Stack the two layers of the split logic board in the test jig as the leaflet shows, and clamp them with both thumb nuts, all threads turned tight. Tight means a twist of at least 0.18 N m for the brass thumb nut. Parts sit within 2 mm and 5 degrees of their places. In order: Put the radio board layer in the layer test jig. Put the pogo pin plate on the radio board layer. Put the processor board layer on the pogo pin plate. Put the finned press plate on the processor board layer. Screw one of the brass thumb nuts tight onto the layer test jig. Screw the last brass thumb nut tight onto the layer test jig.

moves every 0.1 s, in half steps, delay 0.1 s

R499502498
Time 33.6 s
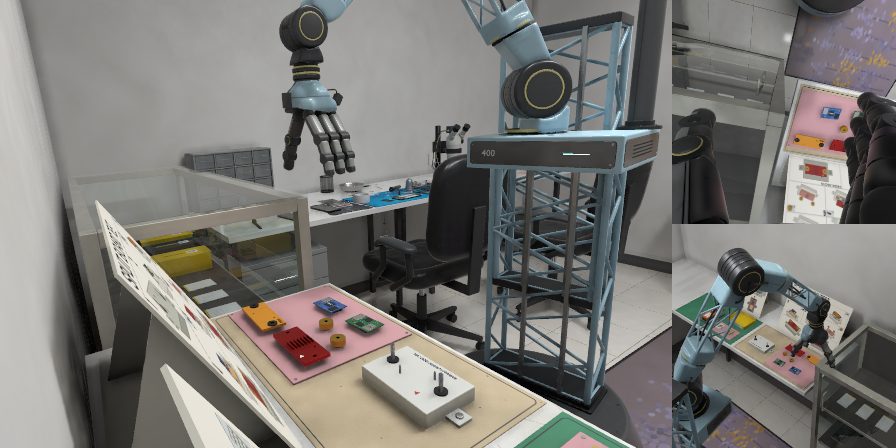C514 R483525490501600500567500426152t500408676i530590678m500590678r470590678e563382530

Ri500503499r500503499
Ri500513494r500513494
Ri500520490r500520490
R502502499i500527483r500527483
Ri500521485r500521485
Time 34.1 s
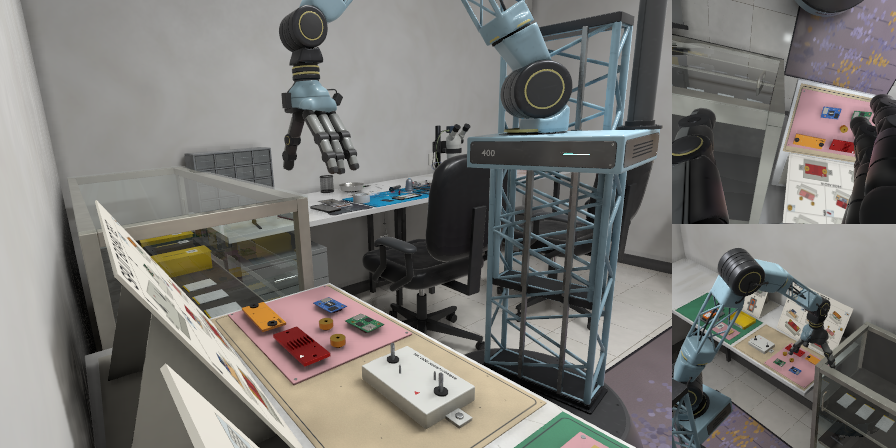C514 R483525490501600500567500426152t500408676i530606671m500590678r470606671e562382530

Ri500514489r500514489
Ri500507494r500507494
hold
hold
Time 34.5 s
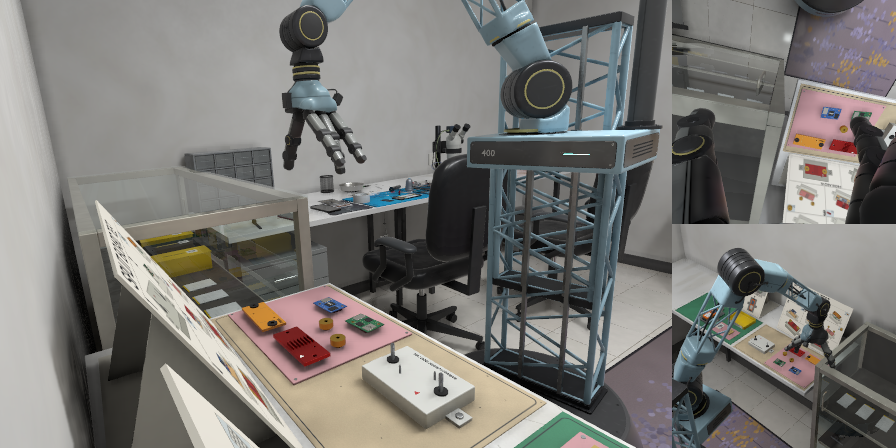C514 R483525490501600500567500426152t500407676i530624657m500590678r470624657e563382530

R501502496t500504500m500497500
R500502494t500507500m500493500
R504502491t500510500m500490500
R504502486t500510499m500490499
R507502481t500509499m500490499
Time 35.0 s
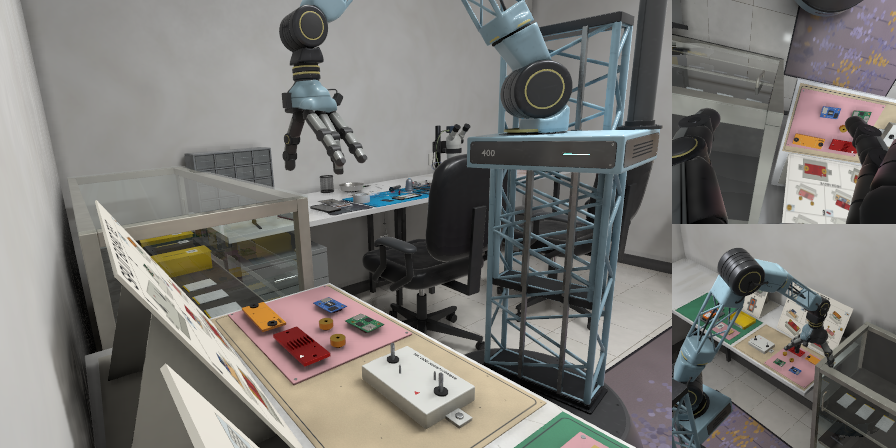C514 R483525489501600500567500426145t500415676i530625657m500583679r470625657e563382529

R508502477500498500500t500508500m500490500
R510502470500496500500t500507500m500490500
R511502466500494500500t500506500m500489500
R514502461500492500500t500507500m500489500
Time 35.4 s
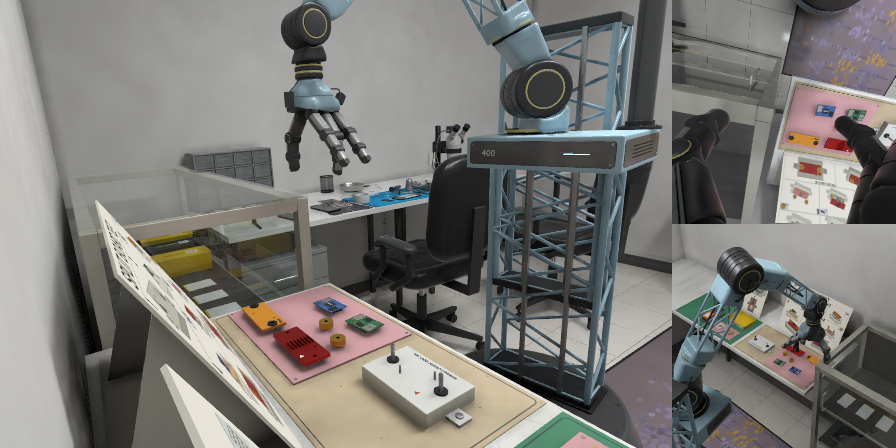C514 R485525484501600500568500427122t500425676i530625657m500570678r470625657e563382527

R515502456500490500500t500507500m500489500
R518504451500486500500t500508499m500489500
R518506445500482500500t500509500m500489500
R519506441500478500500t500509500m500489497
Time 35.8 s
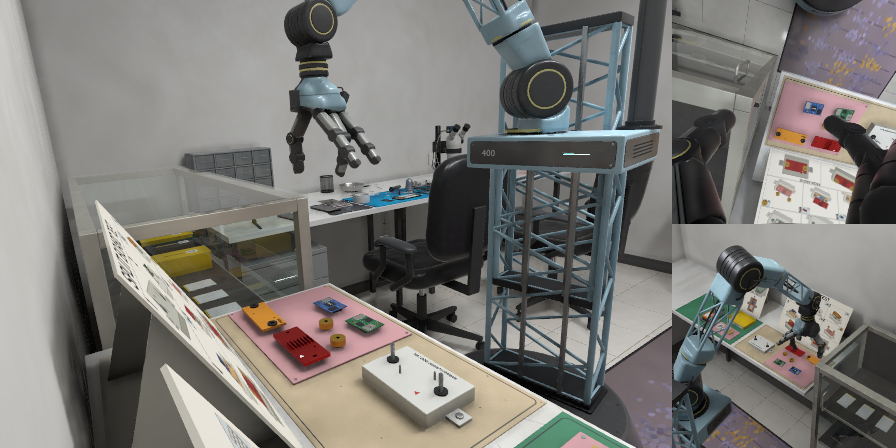C514 R488525475501600500574500432100t500433676i530625657m500556678r470625657e562382524

R520508438500476500500t500509500m500489492
R522510438500474500500t500509500m500489488
R521512436500474500500t500509500m500494491
R520516438500474500500t500509499m500496492
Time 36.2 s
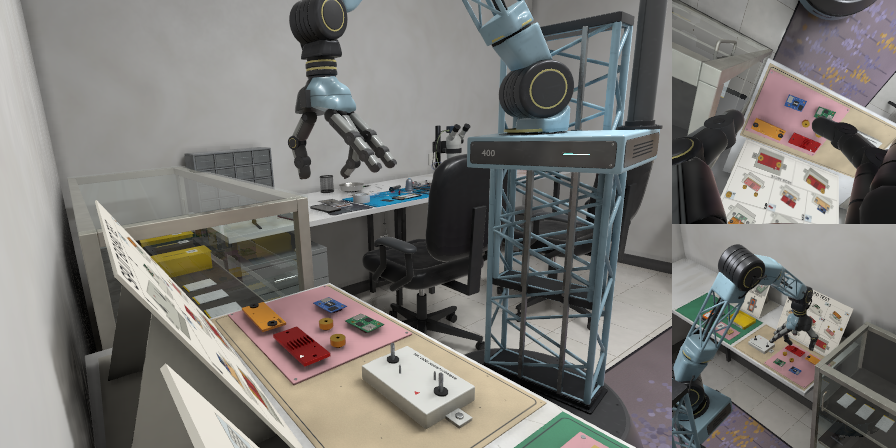C514 R492526462501600501585500447075t500443676i530625657m500540670r470625657e560384520

R521518440498474501500t500510495m500496494
R521520440498474501500t500511489m500497495
R521524440500474500500t500511485
R519530441500474500500t500510490i500500501m500497498r500500501
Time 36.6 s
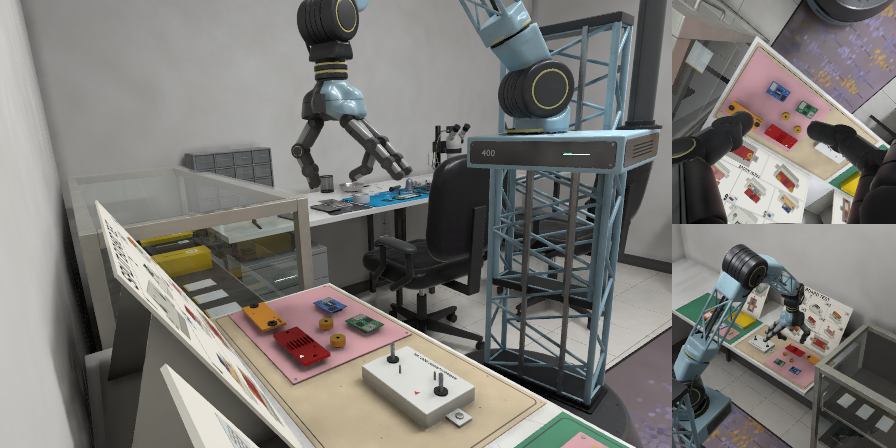C514 R497530449500600500594500465056t500455672i530625657m500535661r470625657e556387515

R519534443498474501500t500509500i500495505m500489496r500495505
R518536447498474501500t500498501i500499500m500501500r500499500
R518540451500474500500t500499496
R516544454500476500500t500498495i500504496r500504496
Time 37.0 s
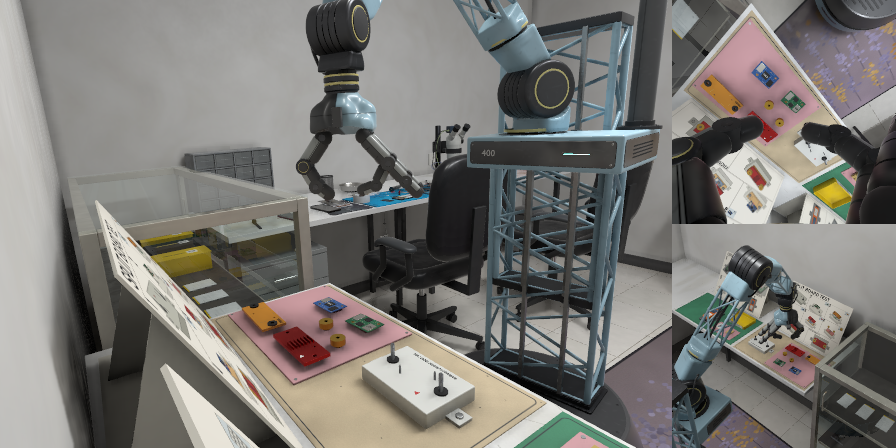C514 R501536436500600500599500484040t500465664i530621660m500528658r470621660e550392509

R515550456499474502500t500499497i500505496r500505496
R513554463499474502500t500499499
R512556468500474500500i500504496r500504496
R509558473500476500500i500501499r500501499
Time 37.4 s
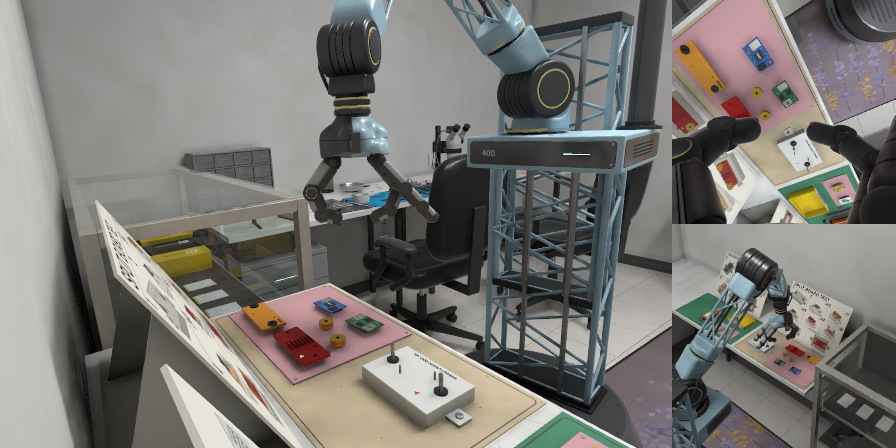C514 R504547427500600501600500504048t500463658i530623658m500534660r470623658e544398502

R508558477498478501500
R506556484498482501500
R505552488500486500500
R504548491500490500500
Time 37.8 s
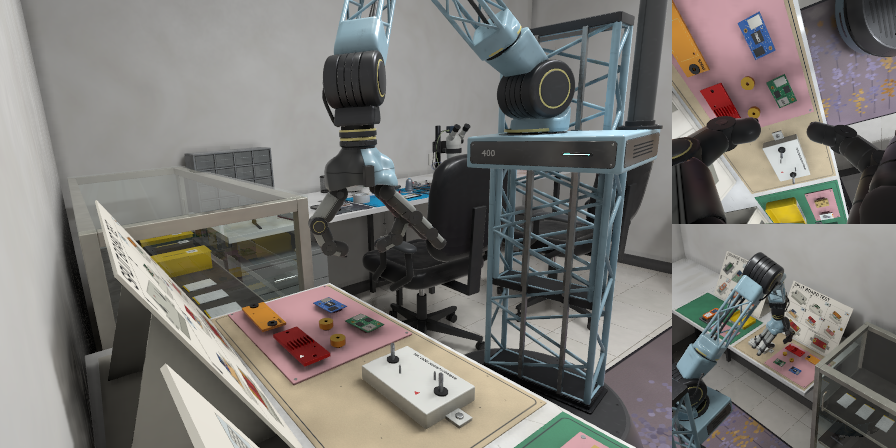C514 R506559422500600500598500521048t500463658i530625657m500534660r470625657e537406496

R502542493499494502500
R501536496499496502500
R501532498
R499526498500498500500
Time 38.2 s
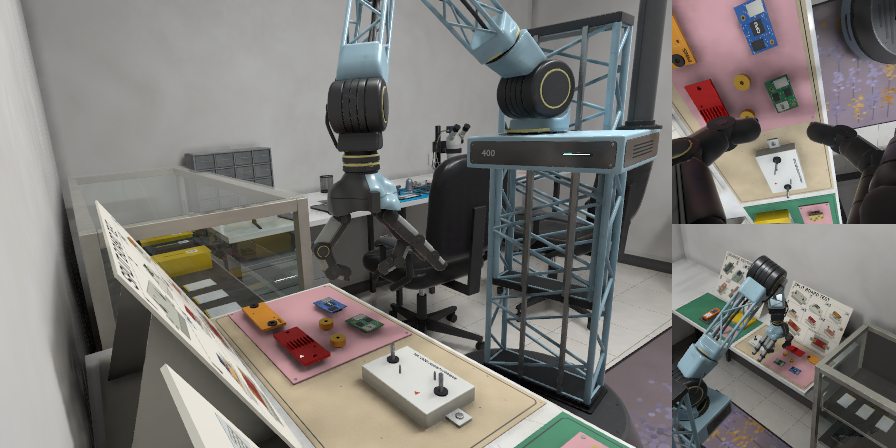C514 R506568421500600500596500526048t500463658i530624657m500534660r470624657e534412492

R499520498
R500514500
R500512500
hold
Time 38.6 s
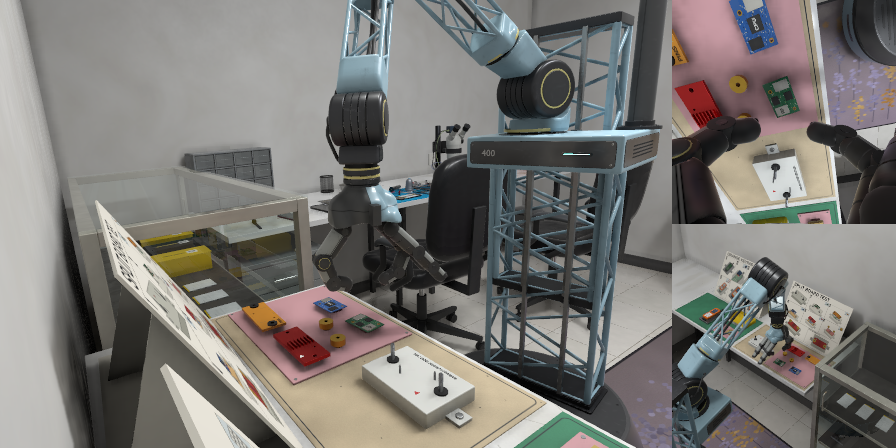C514 R506572420500600500596500527048t500463658i530624657m500534660r470624657e532414490

hold
R500504500
R500508500
R499514498
